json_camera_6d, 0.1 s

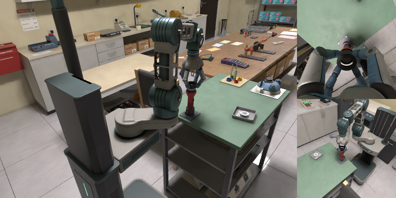R 238 -86 1097, 6 87 49, -67 40 -62, 51, tips 0 -35 156, 36 0 157, 0 36 157, -35 0 157. Base. Camera 690, -6 -87 -49
{"arm": {"position": [0.238, -0.086, 1.097], "rotation": [0.736, 0.293, -0.611, -0.675, 0.397, -0.622], "gripper": 0.051, "thumb": [0.000, -0.035, 0.156], "index": [0.036, 0.000, 0.157], "middle": [0.000, 0.036, 0.157], "ring": [-0.035, 0.000, 0.157]}, "base": [0.000, 0.000, 0.000]}

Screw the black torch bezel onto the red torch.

{"arm": {"position": [0.238, -0.079, 1.101], "rotation": [0.735, 0.293, -0.611, -0.675, 0.398, -0.622], "gripper": 0.037, "thumb": [0.000, -0.019, 0.150], "index": [0.011, 0.000, 0.146], "middle": [0.000, 0.010, 0.146], "ring": [-0.009, 0.000, 0.146]}, "base": [0.000, 0.000, 0.000]}
